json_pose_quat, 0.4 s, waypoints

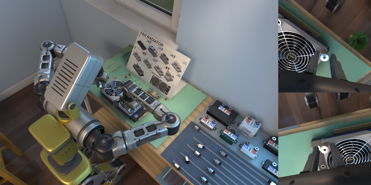R 349 -73 882, 0 0 -100, 3 100 0, 27. L 360 192 881, 0 0 -100, -37 93 0, 27. Base. Camera -138 -571 1938, 46 41 -79, 66 -75 0
{"right": {"position": [0.349, -0.073, 0.882], "rotation": [0.000, -0.016, -1.000, 0.000], "gripper": 0.027}, "left": {"position": [0.360, 0.192, 0.881], "rotation": [0.000, 0.190, -0.982, -0.002], "gripper": 0.027}, "base": [0.000, 0.000, 0.000]}

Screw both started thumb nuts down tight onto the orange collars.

{"right": {"rotation": [0.001, 0.455, -0.890, 0.000]}, "left": {"rotation": [0.001, 0.628, -0.778, -0.001]}}
